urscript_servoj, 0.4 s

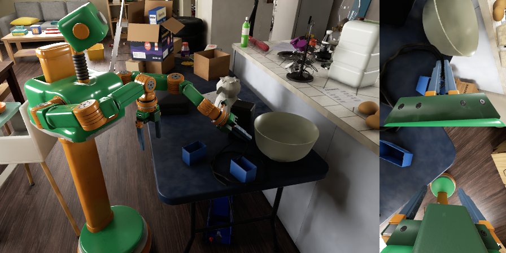R joints 104 0 -82 82 -77 100 -96, 328 34 192, 0 0 -100, 0 -100 0, 80. L joints 89 36 -99 62 44 -60 -37, 599 322 137, 65 42 -64, 71 -2 71, 7. Torso joints 686. Camera 876 -553 743, -46 72 -53, 84 54 0
servoj([1.8200, 0.0068, -1.4253, 1.4274, -1.3436, 1.7474, -1.6833]) # right
rq_move(0) # right
servoj([1.5469, 0.6264, -1.7303, 1.0832, 0.7690, -1.0523, -0.6403]) # left
rq_move(232) # left
set_torso([0.686])

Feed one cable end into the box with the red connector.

servoj([1.8199, 0.0060, -1.4258, 1.4278, -1.3439, 1.7475, -1.6825]) # right
servoj([1.5090, 0.5410, -1.8127, 1.0267, 0.6562, -0.9886, -0.7697]) # left
rq_move(255) # left
